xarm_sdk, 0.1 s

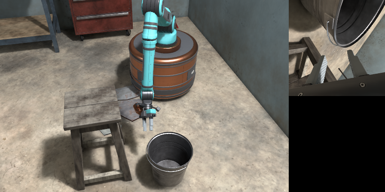R 837 -320 308, 77 -14 -62, 56 59 57, 45. Camera 1938 -553 1531, -75 15 -64, 21 98 -2
arm.set_servo_cartesian([837.0, -320.4, 307.6, 137.0, 32.5, 109.9])
arm.set_gripper_position(351)

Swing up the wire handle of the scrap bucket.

arm.set_servo_cartesian([845.7, -318.2, 295.2, 137.0, 32.5, 109.9])
